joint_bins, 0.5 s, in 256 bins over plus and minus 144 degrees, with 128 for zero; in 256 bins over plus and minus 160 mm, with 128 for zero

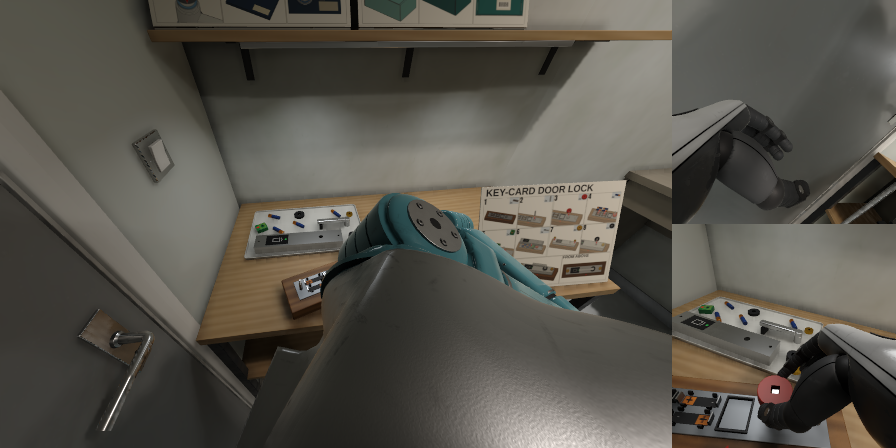R joints -57 -4 74 127 83 -49 16, 91 -533 934, 53 22 -82, 39 -92 0, 22, tips 16 21 124, 15 71 125, 6 45 65. L joints -42 -1 36 85 123 -81 -48, 117 267 790, 34 -92 -18, -94 -35 -1, 38, tips 15 -20 124, 21 -74 125, 4 -74 125. Torso joints 331. Base. Head -76 40. Camera 81 -82 1395, 19 -74 -65, -97 -25 0

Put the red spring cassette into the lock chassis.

125 129 124 127 129 133 127 18 128 128 128 128 128 128 128 128 128 128 128 128 128 128 128 128 103 128 128 128 128 128 128 128 128 128 129 128 128 128 128 128
